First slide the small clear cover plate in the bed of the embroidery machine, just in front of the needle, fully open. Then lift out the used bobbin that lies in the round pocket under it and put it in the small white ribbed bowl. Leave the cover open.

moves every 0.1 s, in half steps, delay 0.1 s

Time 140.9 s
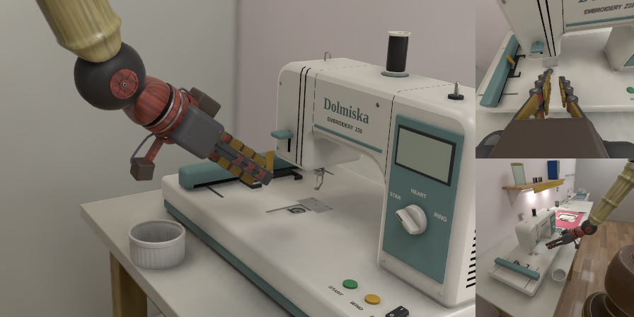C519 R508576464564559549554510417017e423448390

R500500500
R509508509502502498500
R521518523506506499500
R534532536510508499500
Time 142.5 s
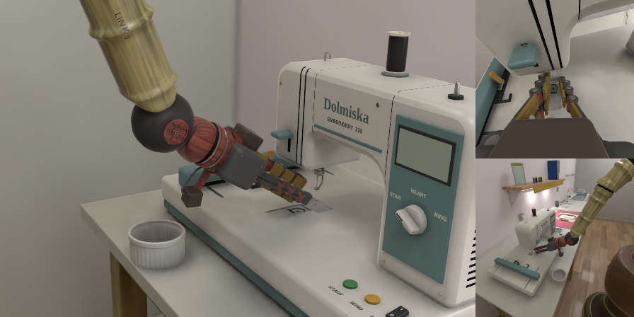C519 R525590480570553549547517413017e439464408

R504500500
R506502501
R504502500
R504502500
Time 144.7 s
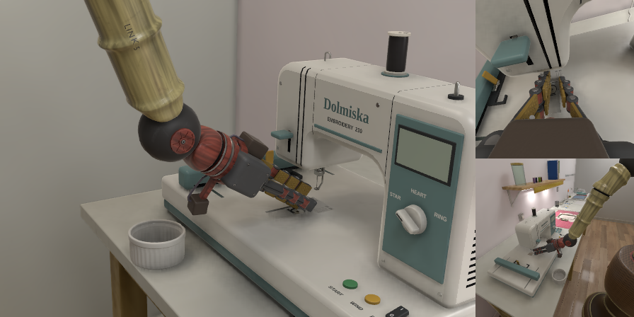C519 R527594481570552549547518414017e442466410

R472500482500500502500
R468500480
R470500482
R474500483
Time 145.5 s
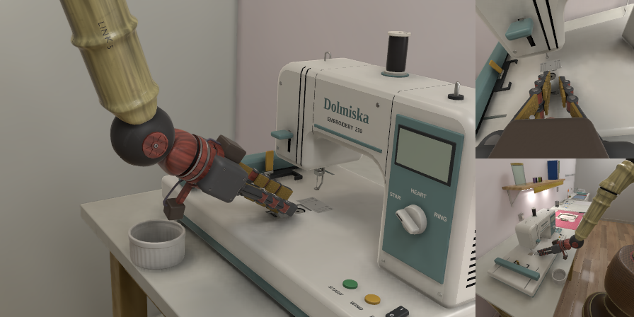C519 R519594476570552549547518413017e438464408

hold
R495490495
R498480498500500502500
R504480502503504504500
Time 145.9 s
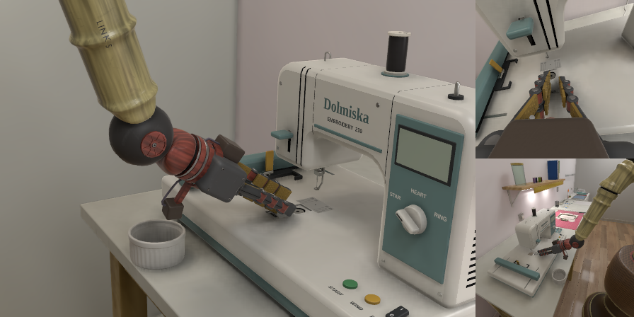C519 R519593476570553549547518413017e437464407

R507488505509508507500
R511496509515512510500
R515496512519514512500
R512498514522516515500
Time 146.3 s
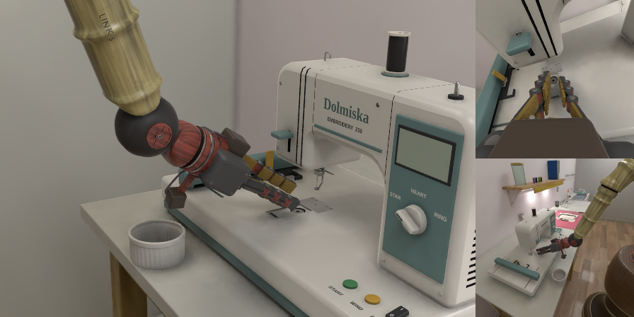C519 R521591478570553548539528412017e437463407

R512498514522516515500
R511498511522516515500
R511498511520516517500
R510500513520516517500
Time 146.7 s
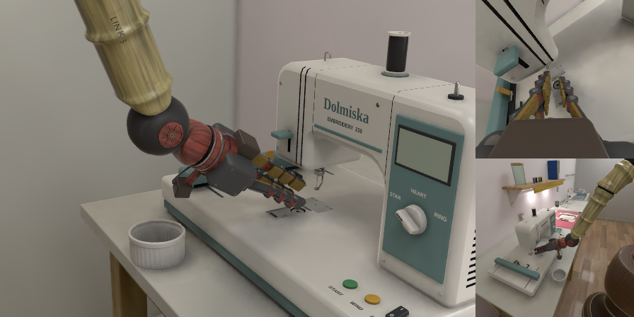C519 R524592481569553548525546414017e439465409

R510502513520516515500
R509502511519514512500
R505502507513510508500
R502500502508506503500
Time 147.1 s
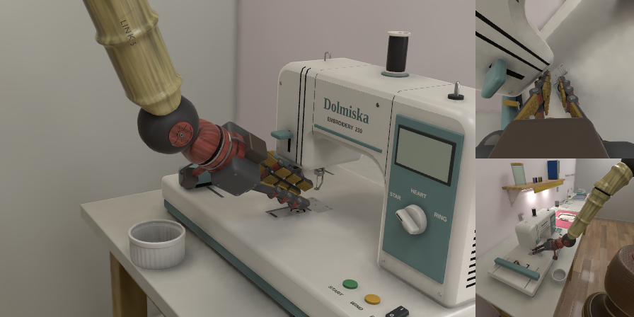C519 R526593484569554548510559420017e440466410

R498502500
hold
hold
hold
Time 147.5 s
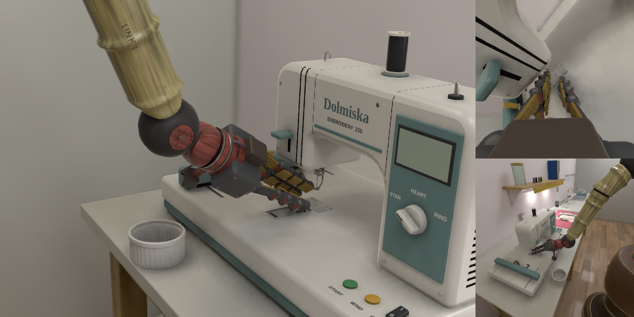C519 R526594484569553548508560421017e440468411

hold
hold
R499494496
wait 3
R498500498
R498502498502500500500
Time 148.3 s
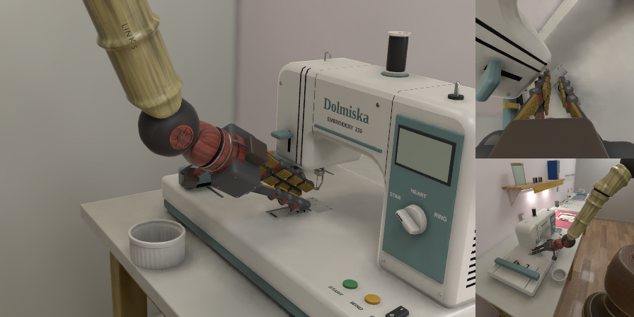C519 R527594484569553548508560421017e440467411

R496504498
R496502498
R496504498
R494506497
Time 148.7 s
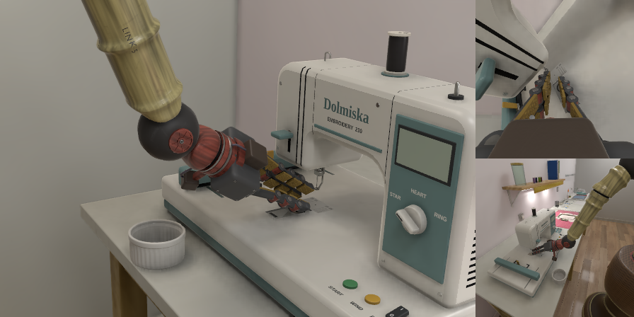C519 R526595484570553549508561421017e441468411

R494506499
R496506500
R496504500
hold
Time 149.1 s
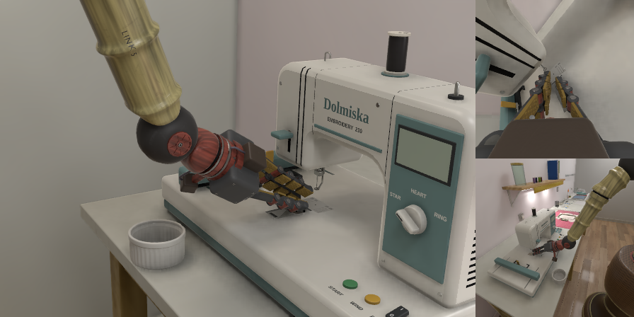C519 R526596484570553549508561421016e441469412

hold
R499500496
R501500492
R503500490
R503500488
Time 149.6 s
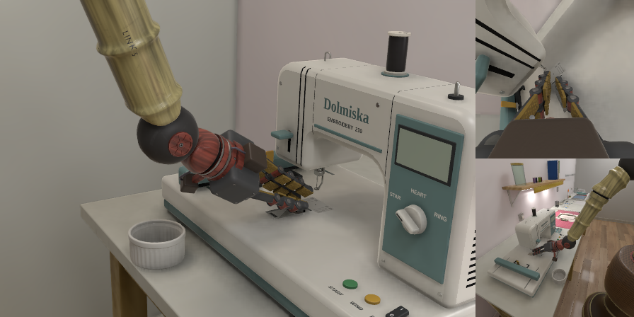C519 R526596484569553549509561422017e441469411

R503502488
R503504490
R503504490
R503506490
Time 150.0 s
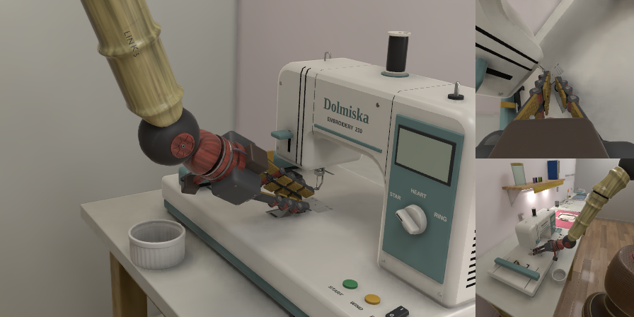C519 R527596483569553549509562422017e442469411

R503508488
R503508488
R504508486
R504508486496502500500
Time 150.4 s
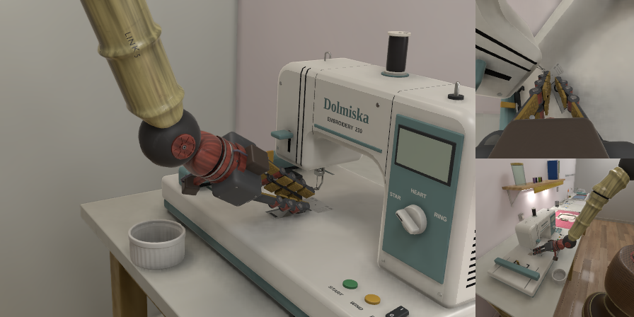C519 R527596483569552550509562422017e442469410

R502506486487496494500
R501504488477488487500
R501500492474484483500
R498492498476484483500
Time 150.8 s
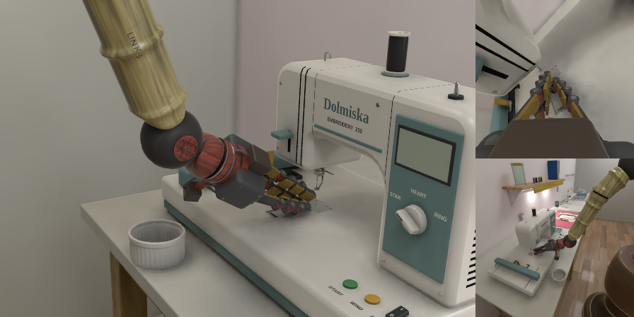C519 R527596481569553549518554418016e442469410

R497492496480486485497
R497492494485490490500
R497492492491494495500
R499492490
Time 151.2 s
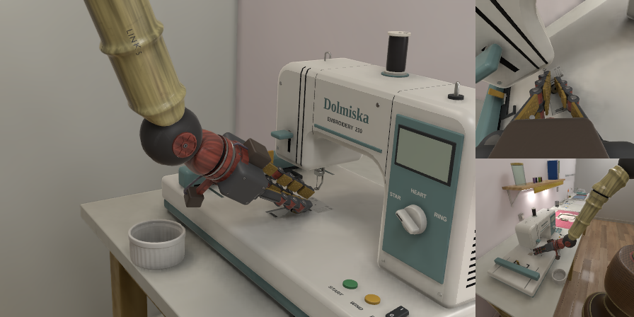C519 R527595481569553549530541414016e442468410

R501492488
R502494486
R504496484
R504498484
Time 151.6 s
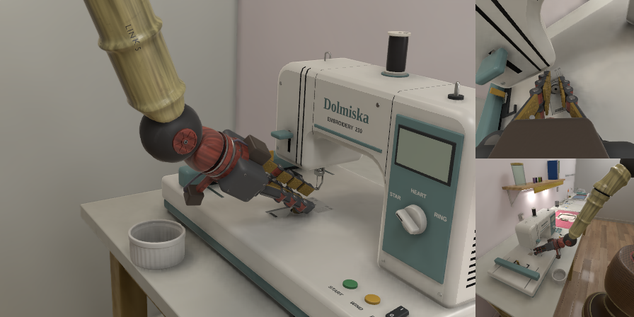C519 R527594481569553550531541414016e442467409

R504500482
R504502484
R501498490490498499500
R498492500484492498500
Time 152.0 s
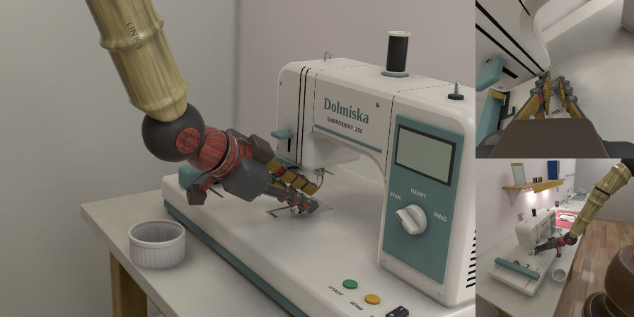C519 R529593478569553549530540414015e442466408

R491490509478486495500
R486490512476484495503
R486496512476484495500
R491500509478486495500
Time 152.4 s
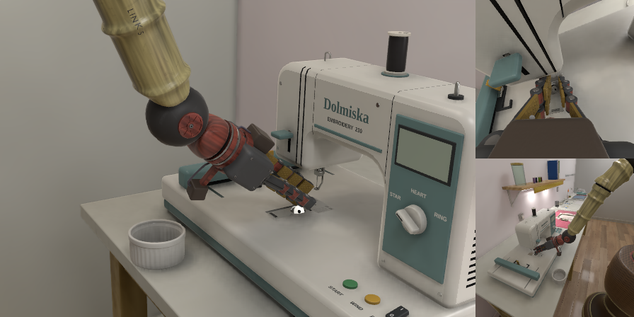C519 R527592481566559547540525412015e441464408

R495502505480486496500
R498502502484488496503
R500500498490494497500
hold
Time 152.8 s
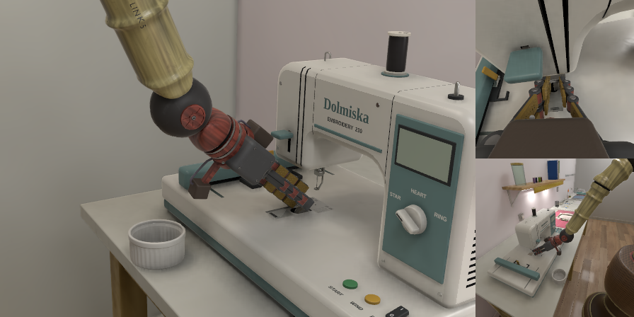C519 R526593482563563545549512414018e441463409

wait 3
R498496498
hold
hold
R498500498
R500504496
R500508496
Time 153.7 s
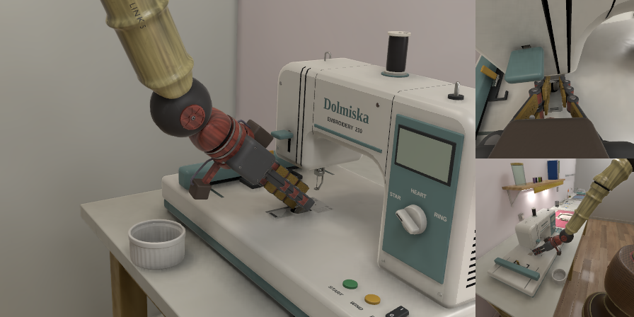C519 R527594482564563544549512413018e441463410

R500508498
R500508498500500500491
hold
hold
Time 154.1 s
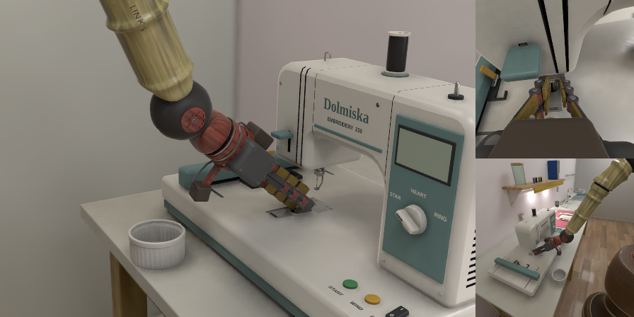C519 R527594482564562545549512414018e442463410

hold
hold
R497506496
hold
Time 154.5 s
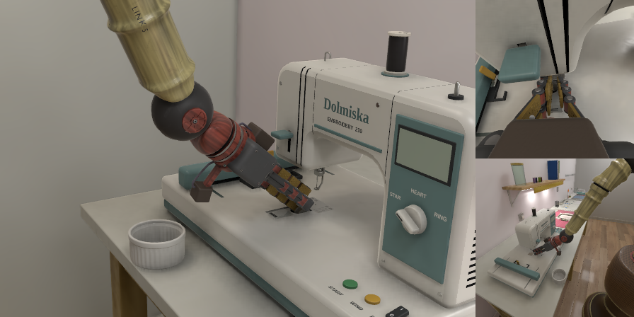C519 R527594482564562545549512414010e442464410

hold
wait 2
R498496498500500500500
hold
hold
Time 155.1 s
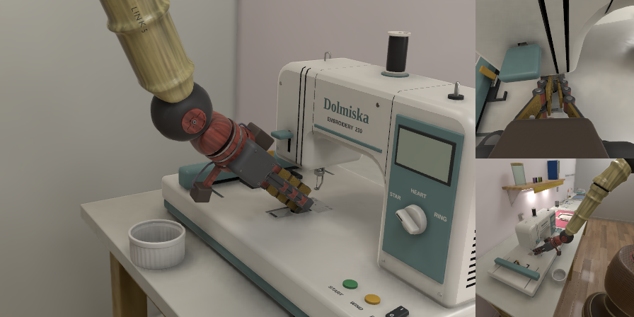C519 R527594482564562545549512414009e442464410

hold
hold
R499496496500500500509
R498496498
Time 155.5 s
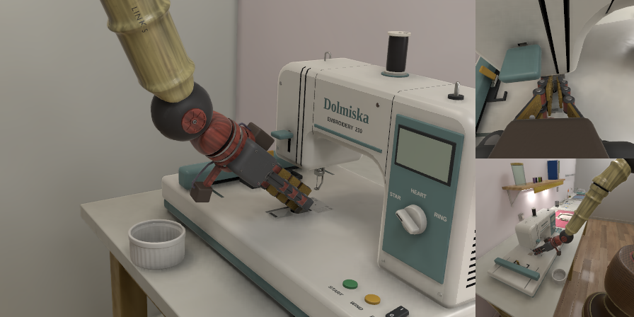C519 R527594482564562545549512414008e442463410

hold
hold
hold
hold
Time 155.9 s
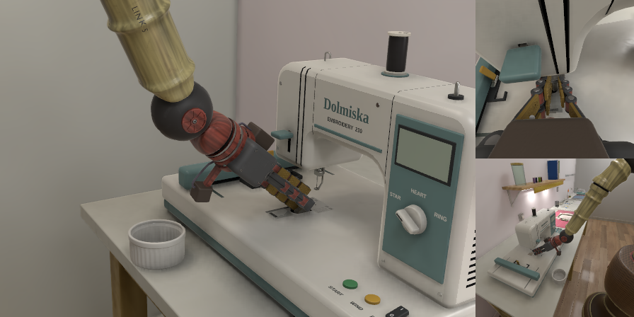C519 R527594482564562545549512414017e442463410

hold
R494496497498500502500
R494494497
R494498497498500502500
R496502498
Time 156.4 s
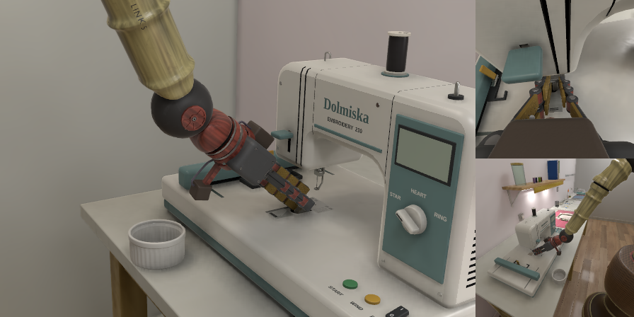C519 R527594482563563544549512414017e441463410

hold
hold
R499506494
R499508494500500498500
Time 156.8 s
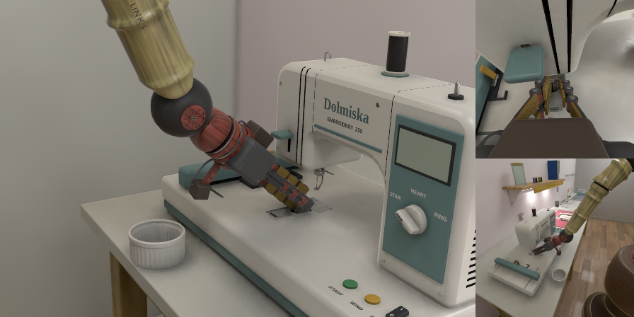C519 R527594482563563544549511413017e442463410

R499512494
R499514496498500500492
hold
hold
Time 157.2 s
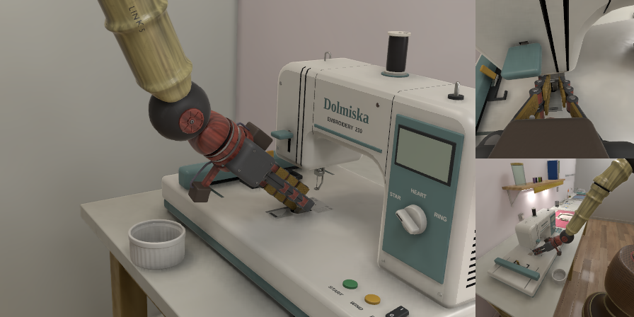C519 R527594482564562545549512414017e442464410

hold
hold
hold
R499512492498500502497
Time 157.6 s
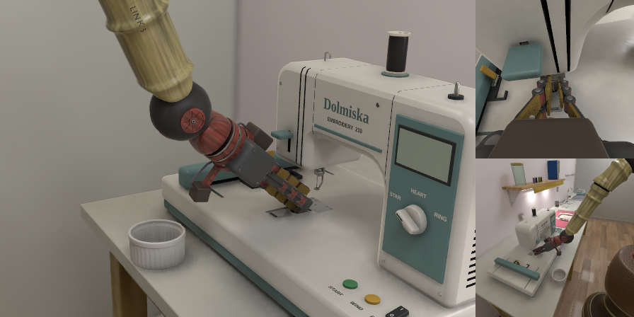C519 R527594482564562545549512414010e442464410

R499512492498500502500
hold
hold
hold
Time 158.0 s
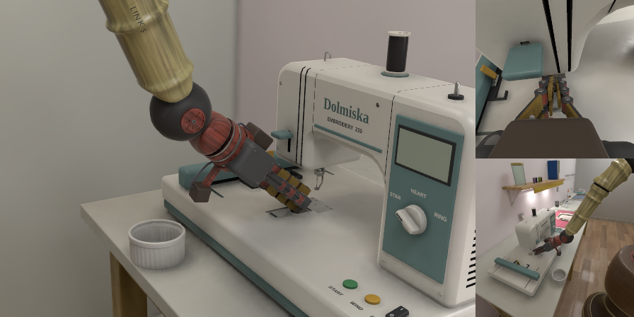C519 R527594483564562545549512414003e442464410

R499496496500500500500
hold
hold
hold
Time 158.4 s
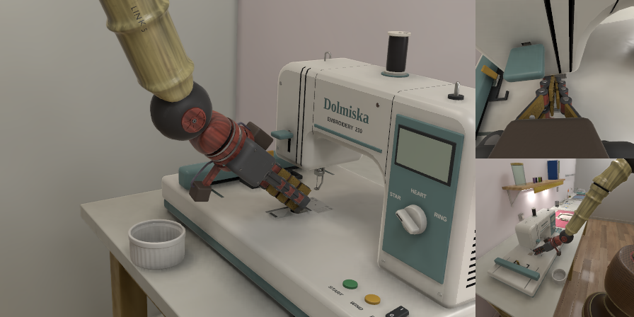C519 R527594483564562546549512414002e442464410

hold
R498496498500500500500
R499496496500500500508
hold
